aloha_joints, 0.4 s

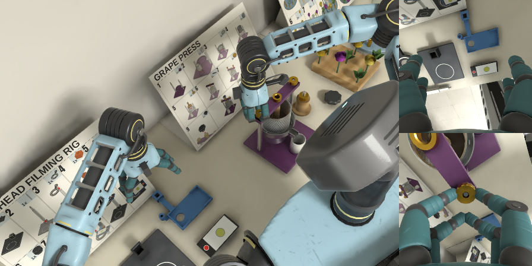R joints 117 30 -109 104 -68 80 86, 438 -78 208, 0 0 -100, -95 30 0, 19, tips 19 -17 130, 19 18 131, -19 4 125, -19 -6 126. L joints 118 66 -100 118 -73 98 -38, 401 256 253, 0 0 -100, 0 -100 0, 112, tips 19 66 131, 19 -66 131, -19 -66 131, -19 66 131. Torso joints 654. Base. Camera -52 271 1014, 53 -20 -82, -51 -85 -13
[2.061, 1.152, -1.750, 2.060, -1.269, 1.716, -0.658, 1.00, 0.019, 0.066, 0.131, 0.019, -0.066, 0.131, -0.019, -0.066, 0.131, -0.019, 0.066, 0.131, 2.047, 0.520, -1.904, 1.807, -1.189, 1.402, 1.493, 0.17, 0.019, -0.017, 0.130, 0.019, 0.018, 0.131, -0.019, 0.004, 0.125, -0.019, -0.006, 0.126, 0.654, 0.000, 0.000, 0.000]

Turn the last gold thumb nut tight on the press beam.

[2.061, 1.151, -1.750, 2.061, -1.269, 1.715, -0.657, 1.00, 0.019, 0.066, 0.131, 0.019, -0.066, 0.131, -0.019, -0.066, 0.131, -0.019, 0.066, 0.131, 2.063, 0.522, -1.924, 1.799, -1.177, 1.392, 1.704, 0.04, 0.018, 0.009, 0.116, 0.020, -0.023, 0.102, -0.019, -0.020, 0.107, -0.019, 0.019, 0.108, 0.655, 0.000, 0.000, 0.000]
